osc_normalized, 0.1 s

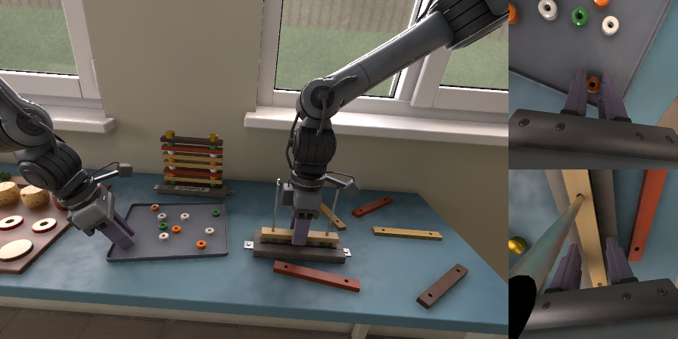R 277 6 49, 0 0 -100, -100 0 0, 36. L 248 380 22, 18 -40 -90, -91 -42 0, 20. Base. Camera -188 110 429, 89 0 -45, 4 -100 6

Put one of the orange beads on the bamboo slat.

[0.000, 0.000, 0.081, 0.000, 0.000, 0.000, 0.24, 0.005, -0.021, 0.073, 0.000, 0.000, 0.000, 0.99, 0.000, 0.000, 0.000]
